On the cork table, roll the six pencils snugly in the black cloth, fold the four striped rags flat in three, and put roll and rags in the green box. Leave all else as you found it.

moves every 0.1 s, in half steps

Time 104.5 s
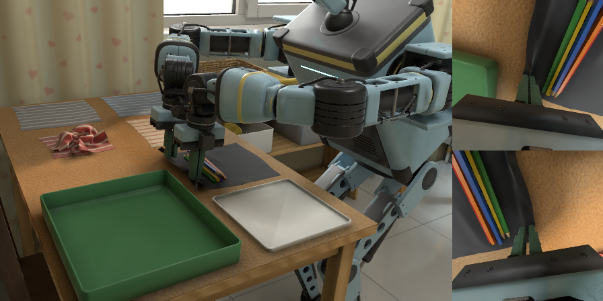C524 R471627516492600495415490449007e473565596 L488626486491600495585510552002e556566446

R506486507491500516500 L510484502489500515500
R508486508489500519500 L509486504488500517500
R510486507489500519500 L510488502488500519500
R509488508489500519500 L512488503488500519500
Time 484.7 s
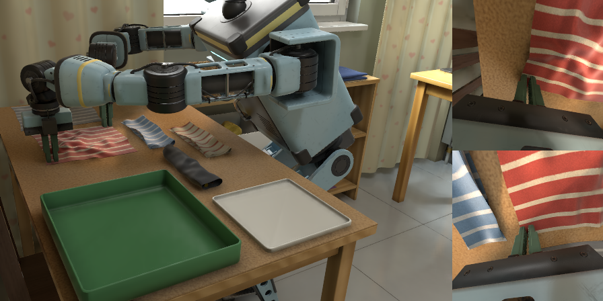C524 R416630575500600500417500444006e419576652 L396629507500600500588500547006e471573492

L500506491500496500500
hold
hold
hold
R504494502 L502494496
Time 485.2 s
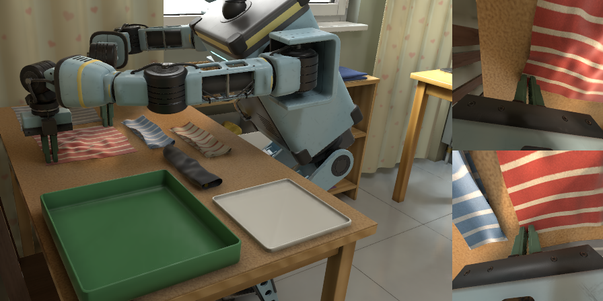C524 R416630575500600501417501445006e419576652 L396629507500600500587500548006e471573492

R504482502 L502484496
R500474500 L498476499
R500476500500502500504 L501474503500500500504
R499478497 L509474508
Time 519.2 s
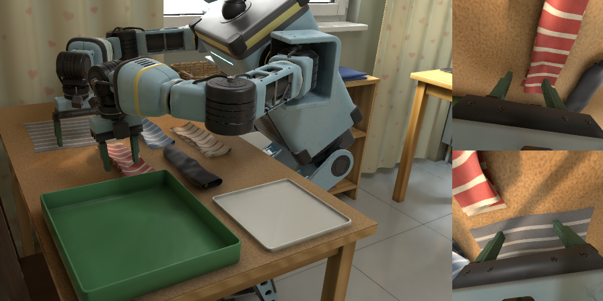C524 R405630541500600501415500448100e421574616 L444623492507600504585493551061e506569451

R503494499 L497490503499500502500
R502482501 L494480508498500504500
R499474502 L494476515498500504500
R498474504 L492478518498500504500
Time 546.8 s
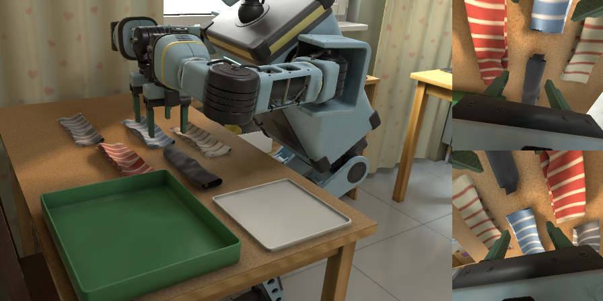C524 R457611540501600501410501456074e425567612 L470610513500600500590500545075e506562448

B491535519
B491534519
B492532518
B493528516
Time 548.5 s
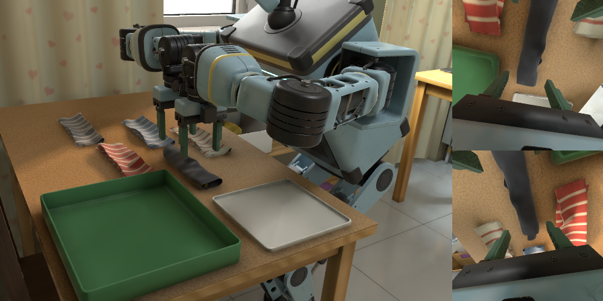C524 R476613515501600501414501449074e438567582 L491612489500600500585500552075e534563426

R499540497 L501540498
R499536497 L500536500
R500532500499500502500 L500532500
R500528500 L500528500
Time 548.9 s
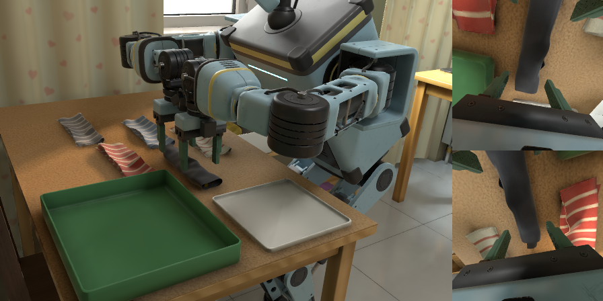C524 R476621514501600501414501449074e439572582 L491620489500600500585500552075e534568426

R500524500 L500522500
R500520500 L500520500
R500518500 L500520500
R500518500500500500497 L500518500500500500497
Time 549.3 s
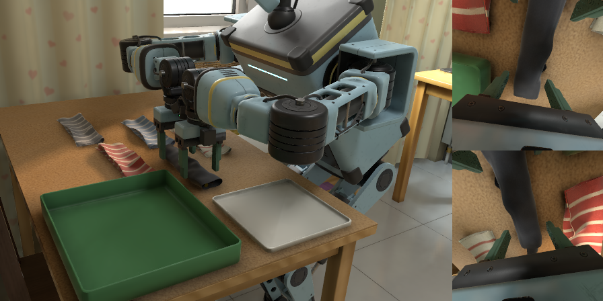C524 R476625514500600501414501449074e439575582 L491624489500600500585500552075e534571426

R500516500 L500516500500500500496
R500514500 L500514500
R500510500 L500510500
R500508500 L500506500
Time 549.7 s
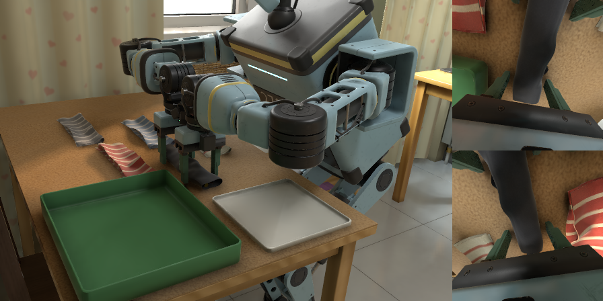C524 R476628514500600501414501449071e439576583 L491627489500600500585500552071e534572426

L500504500
hold
hold
hold
R500500500500500500497 L500500500500500500497
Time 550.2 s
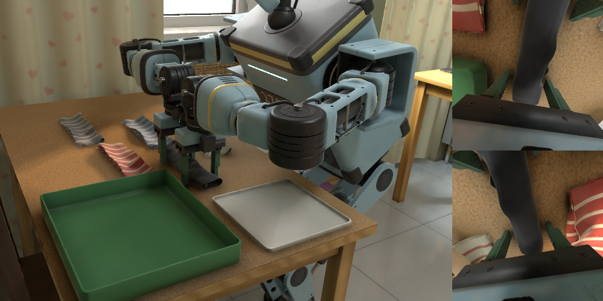C524 R476629514500600501414501449071e439577583 L491628489500600500585500552071e535573426

R500500500500500500496 L502500501500500500496
hold
R502500501500500500497
L500500500500500500497
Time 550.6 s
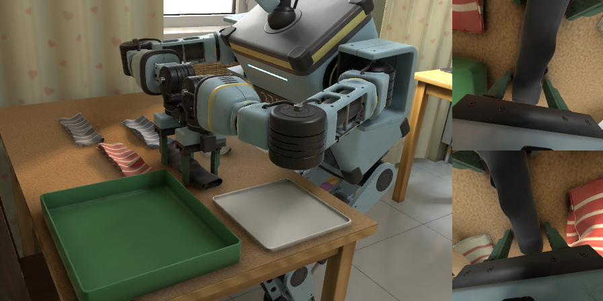C524 R476629515500600501414501449064e439577583 L491628489500600500585500552067e535573426

R502500501500500500497 L502500501
L502500501500500500497
R502500501500500500497 L502500501
R504500502 L504500502500500500497
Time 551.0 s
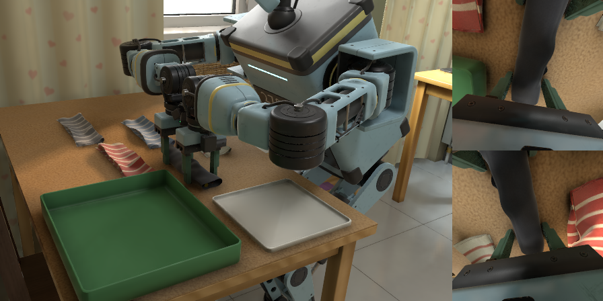C524 R476629515500600501414501449058e439577583 L491628489500600500585500552061e535573426

R504500502500498500497
R503500503 L504500502500500500497
R503500503500500500497
R504500502 L503500503500500500497
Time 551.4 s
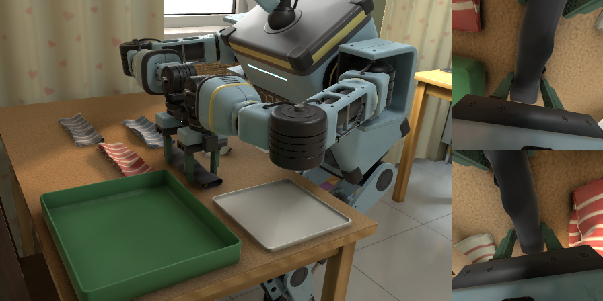C524 R477629515500600501415501448052e439577583 L492628489500600500585500552055e535573426

R504500502500500500497 L503500503
R504500502 L504500502500500500497
R503500503500500500497 L504500502
R504500502 L504500502500500500497
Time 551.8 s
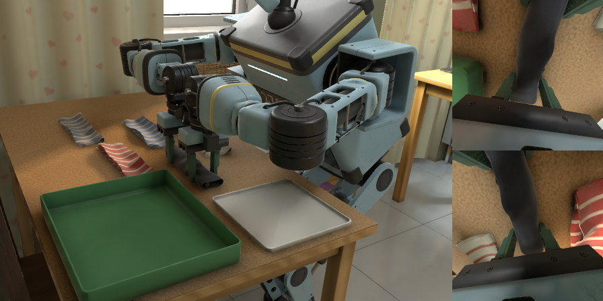C524 R478629516500600500415501448046e439577583 L493628490500600500585500552049e535573426

R504500502500500500497 L504500502
R504500502 L504500502500500500497
R503500503500500500497 L505500502
R503500503 L505500504500500500497
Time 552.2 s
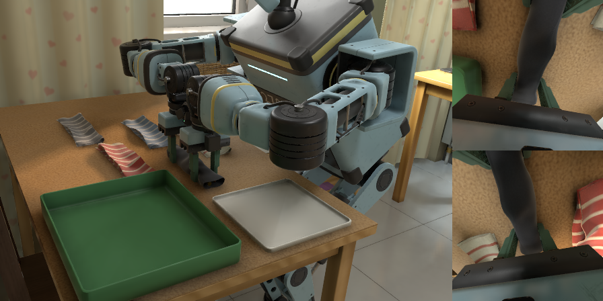C524 R478629516500600500415500448040e439577583 L494628490500600500585500552043e535573426

R504500502500500500497
R504500502 L502500501500500500497
R504500502500500500497 L504500502
L502500501500500500497
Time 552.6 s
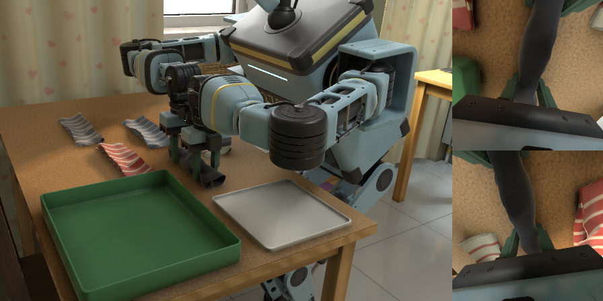C524 R479629516500600500415500448035e439577583 L494628491500600500585500552037e535573426

R500502500500500500497
L500500500500500500497
R500500500501500498497 L502500501
R502500501 L502500501500500500497
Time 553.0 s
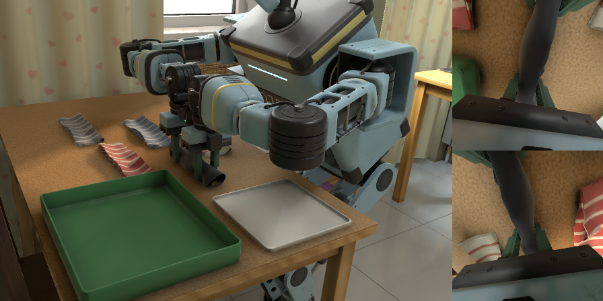C524 R479629516501600501415501448030e439577583 L495628491500600500585500552032e535573426

R502500501500500500497
L500500500500500500497
R500500500500500500497
L500502500502500501497
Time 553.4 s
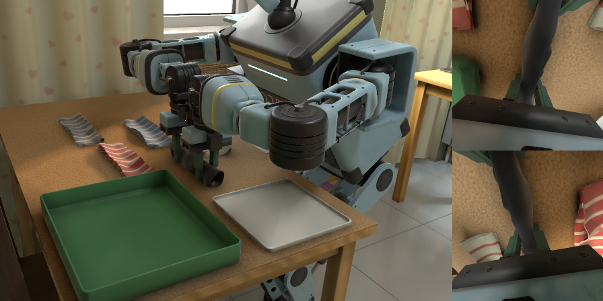C524 R479629517501600501415501448025e439577583 L495628491500600499585500552027e535573426

hold
R500502500500500500497
hold
hold
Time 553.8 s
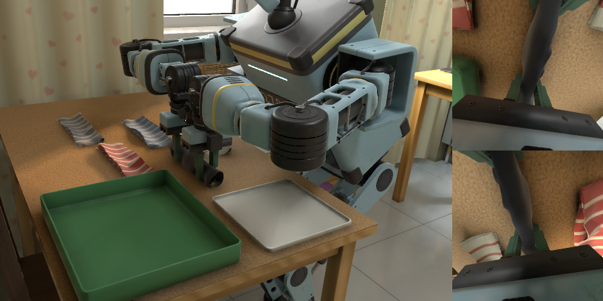C524 R479629517501600500415501448024e439577583 L495628491500600500585500552025e535573425

L502500501
hold
hold
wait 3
R500496500 L500496500e497488503
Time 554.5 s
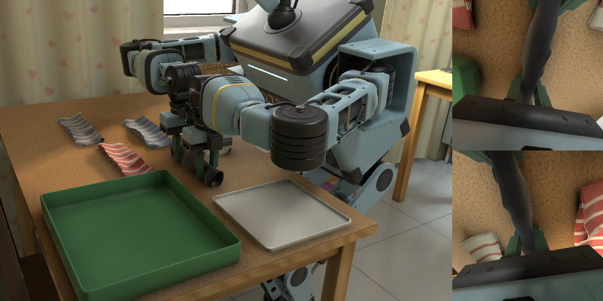C524 R479629517501600500415501448024e439577583 L495628491500600500585500552025e535573425

R500492500 L500492500e497486503
R500486500 L500486500
R500482500 L500482500
R500480500e498482499 L500480500
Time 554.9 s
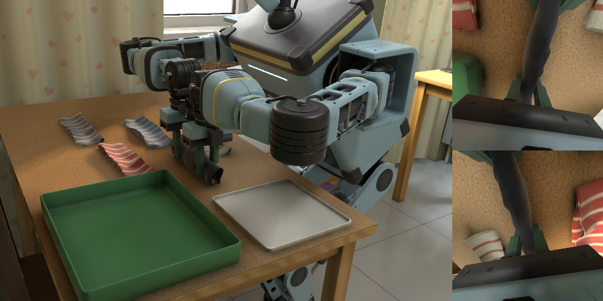C524 R479626517501600501415501448023e439576583 L495625491500600500585500552025e535571425

R500478500 L500478500498500499497
R498472499500502500500 L496472498499502497496
R496468498501502498500 L495468498
R493462495502502496500 L491462496503502497500
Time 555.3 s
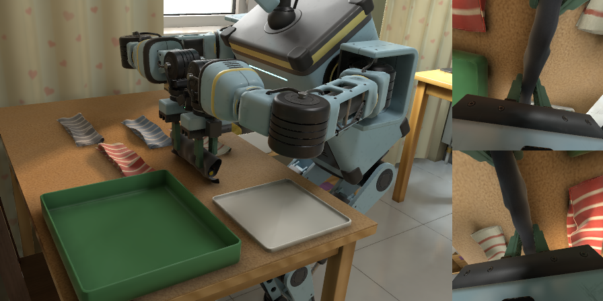C524 R479619516502600501414502449023e439572582 L494618490501600500586499551023e534567426

R490458493502504495500 L488458493504504495500
R488460493502504495500 L484460491502504495500
R486466492503504497500 L482466490502504496496
R486472487503506497500 L480472485502506496509
